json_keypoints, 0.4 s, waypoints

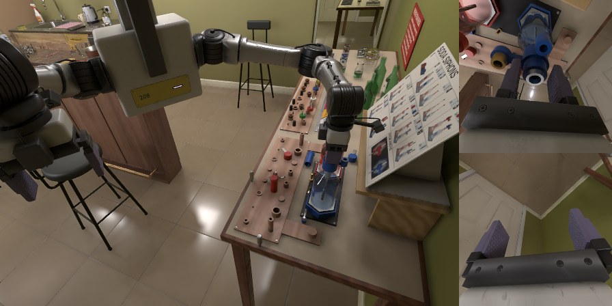R 567 -253 485, 0 0 -100, 0 100 0, 94. L 569 361 249, 0 0 -100, 74 -67 0, 43. Base. Camera 957 -108 751, -71 27 -65, 43 89 -10
{"right": {"points": [567.0, -253.4, 605.2, 567.0, -310.3, 485.2, 567.1, -196.3, 485.3]}, "left": {"points": [569.7, 361.3, 369.1, 592.9, 339.7, 249.1, 546.0, 382.2, 249.1]}, "base": [0.0, 0.0, 0.000]}

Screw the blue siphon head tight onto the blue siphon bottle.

{"right": {"points": [567.1, -253.3, 605.1, 567.0, -310.3, 485.1, 567.1, -196.3, 485.2]}, "left": {"points": [569.9, 361.8, 369.4, 600.7, 366.1, 249.3, 538.1, 356.7, 249.5]}}
